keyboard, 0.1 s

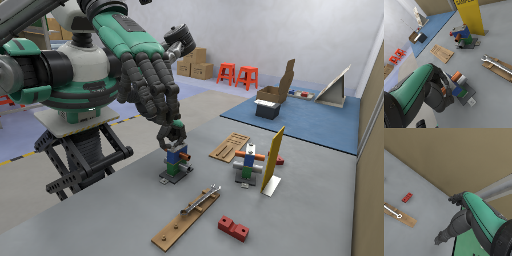R -69 122 349, 0 100 0, 82 0 -58, 96, tips 15 -12 123, 21 106 124, 4 106 125, -13 107 122, -28 104 102. L -44 370 642, 0 100 0, -79 0 -61, 2, tips 17 -33 107, 18 -58 109, 6 -43 74, -10 -40 66, -21 -39 59. Base. Camera 483, 2 42 91, 100 -6 0

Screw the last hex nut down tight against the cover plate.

L> d1 w1 e10 x2 thumb 1 -2 -1 index 1 2 -1 middle 0 0 -1 ring 0 0 -3 little 1 0 -2
